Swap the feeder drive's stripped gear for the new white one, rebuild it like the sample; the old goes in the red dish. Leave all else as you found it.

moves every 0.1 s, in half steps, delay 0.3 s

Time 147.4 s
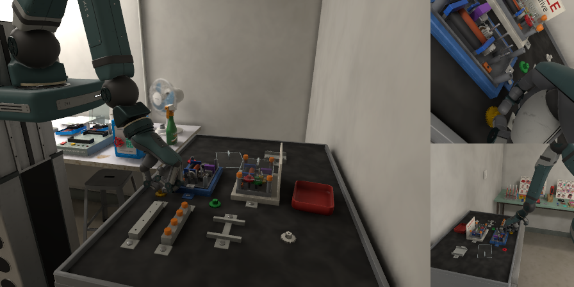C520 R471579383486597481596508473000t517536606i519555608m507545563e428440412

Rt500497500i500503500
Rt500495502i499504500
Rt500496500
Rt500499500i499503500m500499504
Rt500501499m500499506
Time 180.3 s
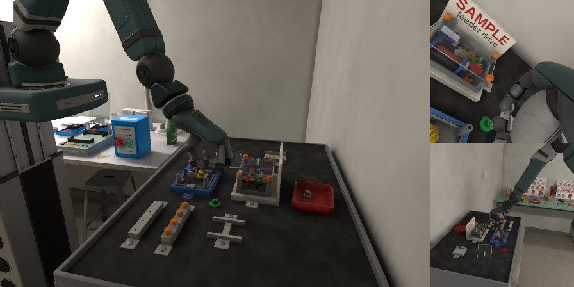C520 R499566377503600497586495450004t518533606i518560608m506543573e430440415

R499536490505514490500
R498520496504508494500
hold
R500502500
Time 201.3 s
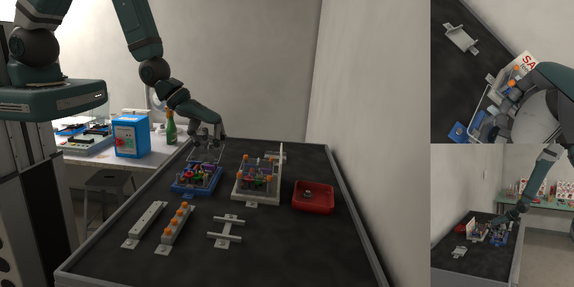C520 R496565411510599494595489472000t517538606i519553608m507545564e429435429

R497504492500502500500
hold
hold
R498504500
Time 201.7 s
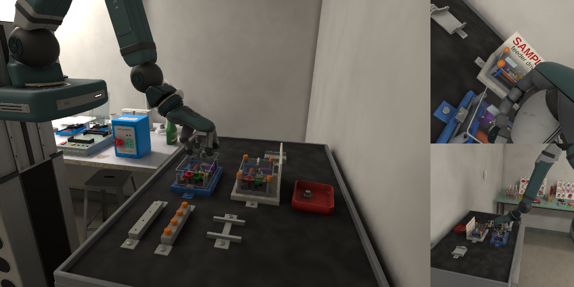C520 R494567407510599494594489469000t517538606i519553608m507545564e430436427

R498508500
R500512500
R502512500
hold
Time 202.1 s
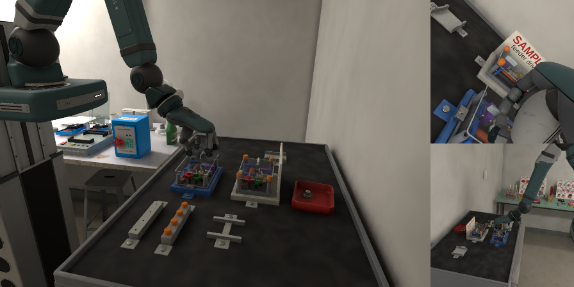C520 R493568407509599494594489469000t517538606i519553608m507545564e430436427

hold
R498500500
hold
Rt502510495i502490494m500500499
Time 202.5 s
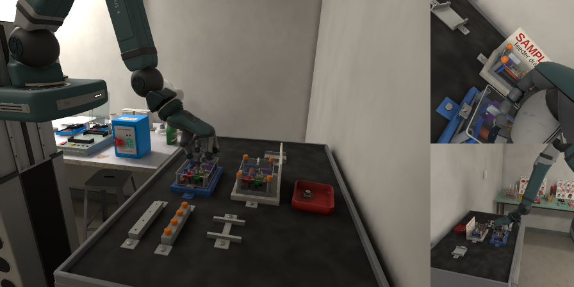C520 R494570407509599494594489469000t517538606i519553608m507545564e432438426

Rt501504498i501496498m500500499
Rt500499500i500501500m500500501
Rt500497500i499503500m500500501
Rt500494501i499506500
Rt500493502i499508500m500499505
Rt500497500i499506499m500500504
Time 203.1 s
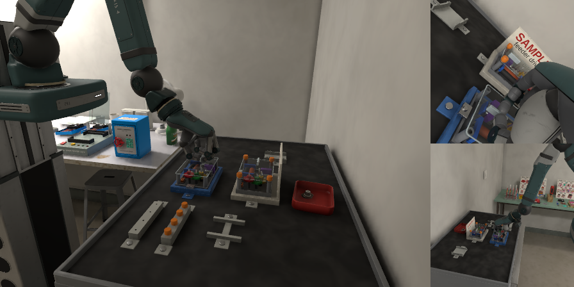C520 R493570407509599494594489469000t518537606i519553608m507544563e432438426

Ri500503500m500500506
Rt500501500m500500506
Ri500499500
Rm500500504
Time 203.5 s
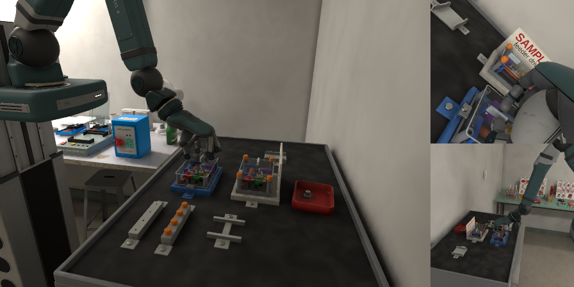C520 R493570407509599494594489469005t518532607i518561608m507544567e432438426

hold
hold
R500480498t500498500i500501500
R499460490500504498500
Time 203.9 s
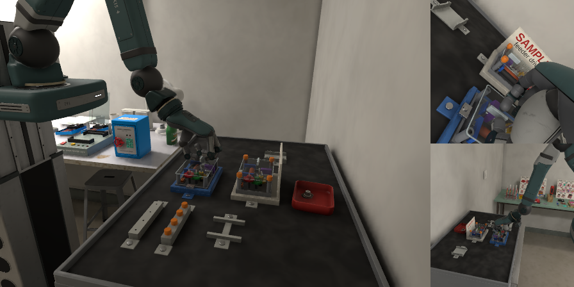C520 R493570407509599494594489469005t518533606i518561608m507544574e432438426

R491458459500512498500t500499500
R485466425500518500500i500501500
R483482401502524500500
R481494391502526500500
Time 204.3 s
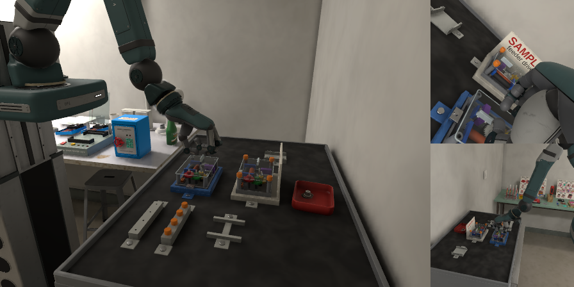C520 R492564403510599493593488465007t518531606i518561608m507544574e427434426

R480500387500526500500
R478500383500526498500
R476500383500524498500
R476506387500522500500
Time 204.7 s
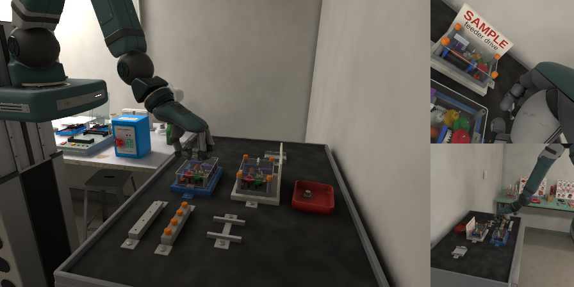C520 R489561381509599493585489449007t518532606i518562608m507544574e423434418

R477528397500520500500
R482550415500516498500
R488560445498510498500
R492558474498504498500
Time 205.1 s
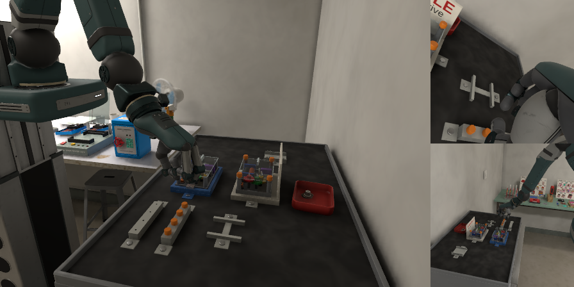C520 R485564358508599493575489435007t518532606i518562608m507544574e422439408

R495544492
R498526498
R498512498500500500500
R498504500
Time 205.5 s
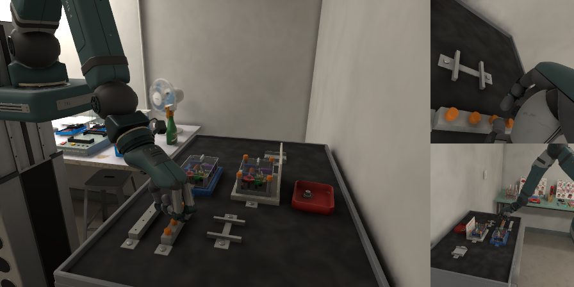C520 R483574351509599492572488431007t518532606i518562608m507544574e426446401

hold
hold
Rt500505500i500495500
hold
Ri500495500
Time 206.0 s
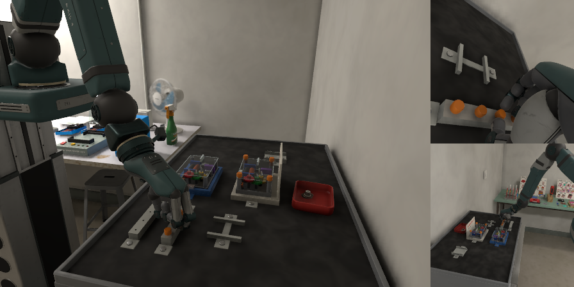C520 R483577351509599492571488431007t518532606i518562608m507544574e427449399

Rt500498500i500499500
Rt501500498i501498498m500500499
Rt501503498i501496497m500500497
Rt501505497i501495497
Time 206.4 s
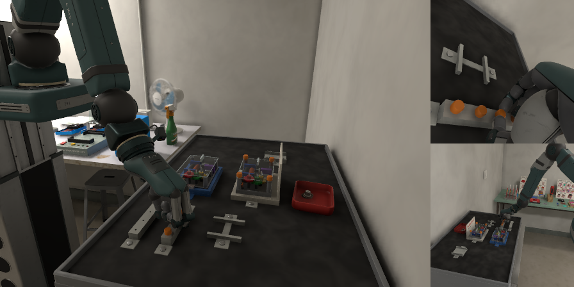C520 R483577351509599492571488431002t517535607i518559609m507544574e427449399

R500492500t500504498m500500497
R500484500t500505498m500500497
R500476500m500500497
R500474500m500500497
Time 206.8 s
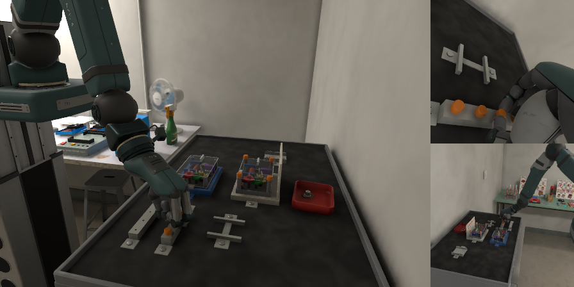C520 R483577351509599492572488431001t518535605i519557607m507544572e427449399

R500480500i501495498m500500497
hold
Rm500500497
hold
